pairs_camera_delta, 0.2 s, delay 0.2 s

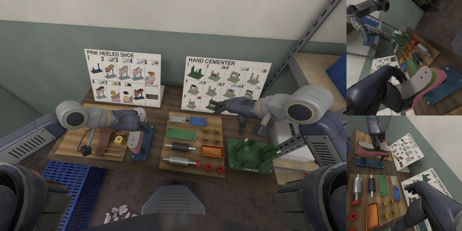R 204 25 515, 0 55 84, -64 -64 42, 96, tips 15 -12 123, 21 106 124, 4 106 125, -13 107 122, -28 104 102. L -158 43 581, 4 10 99, -100 -9 5, 46, tips 15 -16 124, 24 -76 125, 7 -79 125, -10 -42 56, -22 -42 51. Base. Head 0 57. Camera 697, 0 -54 -84

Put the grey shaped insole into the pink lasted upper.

R: position x=+0 y=+0 z=+0 | L: position x=+0 y=+2 z=+5 grip=-15 thumb thumb_x=+1 thumb_y=-18 thumb_z=-3 index index_x=-1 index_y=+7 index_z=-1 middle middle_x=+0 middle_y=+10 middle_z=-2 ring ring_x=+0 ring_y=+0 ring_z=+0 little little_x=+1 little_y=+0 little_z=+0 | base forward=+0 left=+0 turn_left=+0.0
